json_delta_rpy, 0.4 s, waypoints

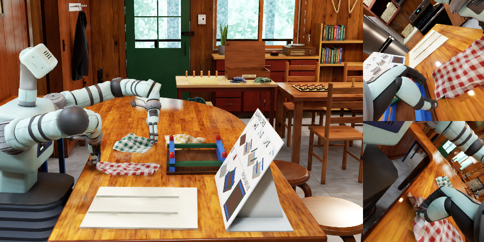R 314 -11 1038, 1 0 -100, 2 100 0, 0, tips 14 34 104, 14 46 104, 3 40 106. L 528 62 1111, 0 0 -100, -23 97 0, 48, tips 12 -9 105, 18 -70 106, 3 -70 106. Base. Camera 695 -1695 1626, -3 97 -24, 100 3 0

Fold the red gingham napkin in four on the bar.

{"right": {"position": {"x": 0.6, "y": -0.6, "z": -0.1}, "rotation": {"roll": 0.0, "pitch": -0.1, "yaw": 0.0}, "thumb": {"thumb_x": 2.3, "thumb_y": 26.2, "thumb_z": -13.4}, "index": {"index_x": 2.2, "index_y": -14.0, "index_z": -6.4}, "middle": {"middle_x": 1.0, "middle_y": -11.5, "middle_z": -6.9}}, "left": {"position": {"x": -5.4, "y": -63.5, "z": -26.6}, "rotation": {"roll": -0.5, "pitch": -0.1, "yaw": -7.3}, "grip": 0.60, "thumb": {"thumb_x": 0.0, "thumb_y": 0.3, "thumb_z": 0.0}, "index": {"index_x": 0.0, "index_y": -0.2, "index_z": 0.0}, "middle": {"middle_x": 0.0, "middle_y": -0.2, "middle_z": 0.0}}, "base": {"forward": 0.2, "left": -0.2, "turn_left": 0.0}}
